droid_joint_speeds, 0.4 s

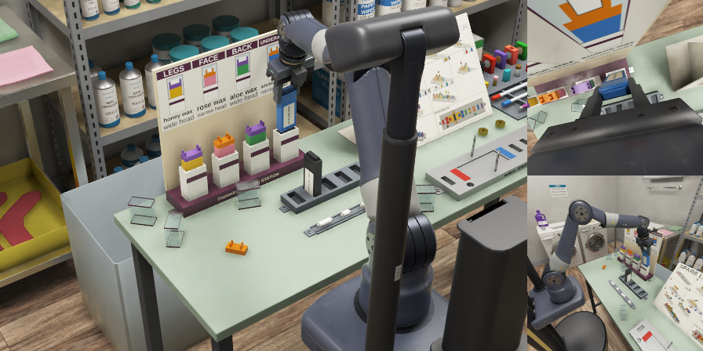R joints 14 38 61 0 63 -14, 639 -148 233, 29 -8 -95, -1 -100 8, 47. Torso joints 510. Base. Camera -764 875 1245, 67 -45 -59, -57 -82 -2

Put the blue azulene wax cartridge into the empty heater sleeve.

[0.01, 0.06, -0.07, 0.03, 0.09, -0.01, 0.66, 0.000, 0.000, 0.000, 0.000]
